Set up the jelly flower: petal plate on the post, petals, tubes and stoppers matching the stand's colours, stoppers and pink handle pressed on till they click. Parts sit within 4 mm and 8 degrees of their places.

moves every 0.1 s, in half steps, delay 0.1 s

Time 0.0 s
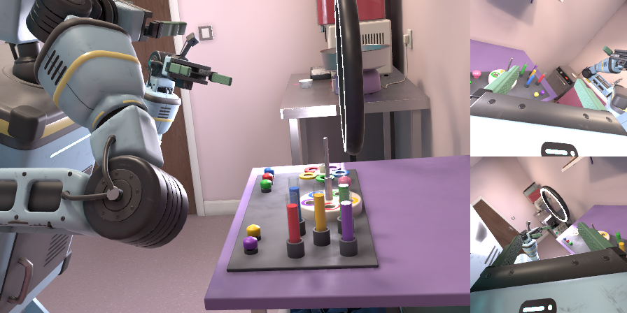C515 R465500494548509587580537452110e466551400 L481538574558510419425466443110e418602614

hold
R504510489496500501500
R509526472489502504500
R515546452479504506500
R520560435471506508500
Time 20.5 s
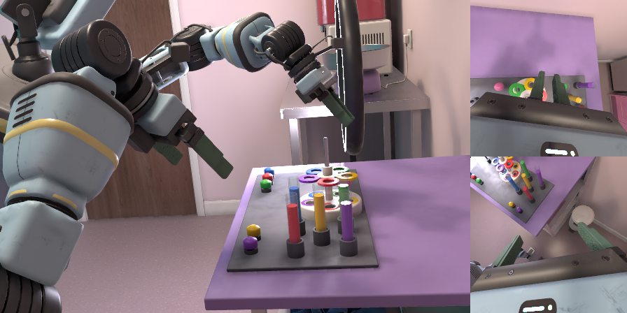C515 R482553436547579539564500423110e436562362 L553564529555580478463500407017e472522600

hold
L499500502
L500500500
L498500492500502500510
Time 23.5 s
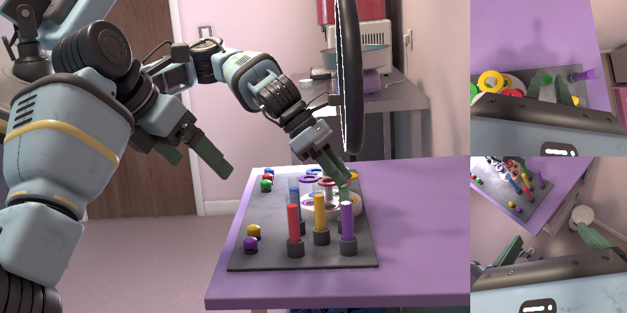C515 R482553436547579539564500423110e437562362 L546590512553580473454500411021e480529593

hold
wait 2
L500478500
L502450501
L506422506500502500500e486464504
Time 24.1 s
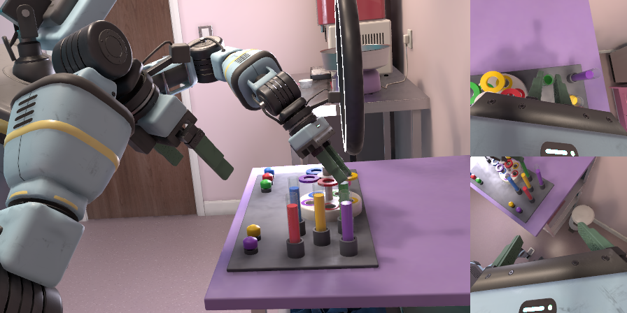C515 R482553436547579539564500423110e437562362 L546585512553580473454500411021e479528594

L514408517e482460508
L520408539500504500500
L524422559
L528436577500504500500
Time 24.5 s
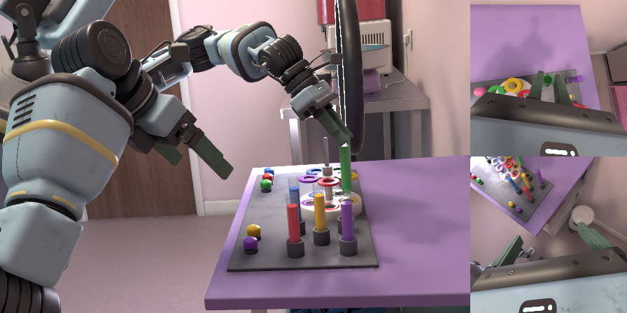C515 R482553436547579539564500423110e436562362 L550566520552580472452500412021e474522598

L526454588500504500500
L523470598500504500500
L518484599e468514541
L505504592500502500500e465516542
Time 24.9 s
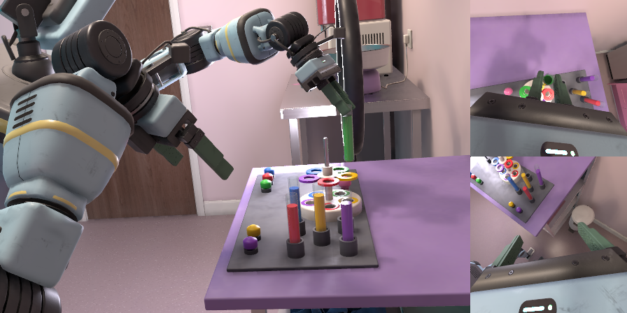C515 R482553436547579539564500423110e436562362 L555559541551580470450500413021e468524607

L493518578500502500500
L484522548500502500500
L482522524
L489514508
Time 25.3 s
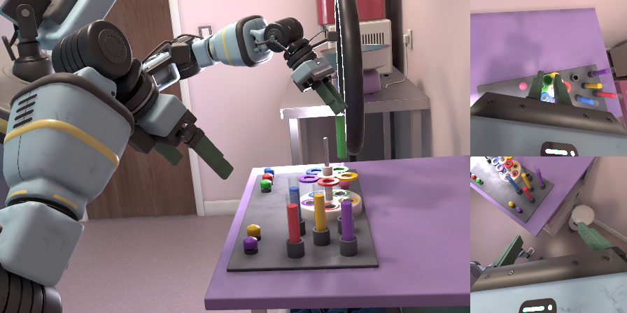C515 R482553436547579539564500423110e436562362 L553563553551580469449500414021e462529614

L496506500
hold
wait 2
L496508500501500498500
L492518498502500497500
